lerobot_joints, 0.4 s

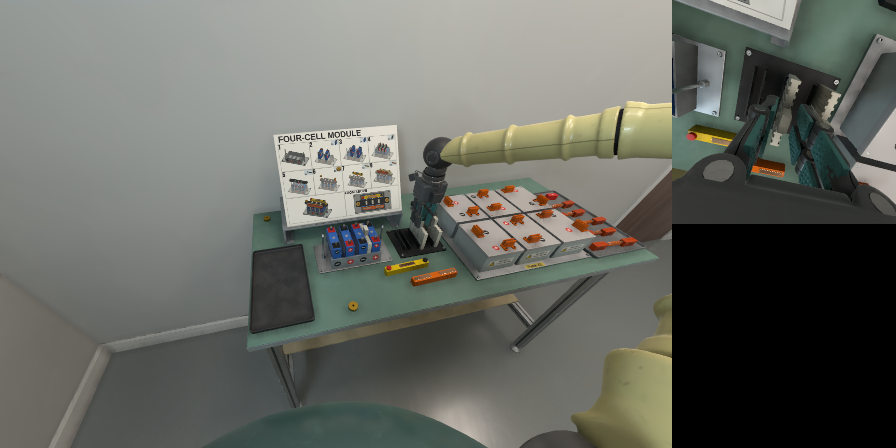R joints 133 52 33 104 -69 -65 31, 719 -398 105, 0 0 -100, 7 -100 0, 26. Torso joints 620. Base. Camera 134 -15 628, 75 -12 -65, -16 -99 0
{"j1.pos": 133.2, "j2.pos": 51.9, "j3.pos": 32.5, "j4.pos": 104.2, "j5.pos": -68.8, "j6.pos": -65.5, "j7.pos": 30.6, "grip.pos": 23, "t1.pos": 620.4, "forward.pos": 0.0, "left.pos": 0.0, "turn_left.pos": 0.0}

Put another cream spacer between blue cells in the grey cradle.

{"j1.pos": 133.1, "j2.pos": 51.8, "j3.pos": 32.5, "j4.pos": 104.2, "j5.pos": -68.7, "j6.pos": -65.4, "j7.pos": 30.6, "grip.pos": 0, "t1.pos": 620.3, "forward.pos": 0.0, "left.pos": 0.0, "turn_left.pos": 0.0}
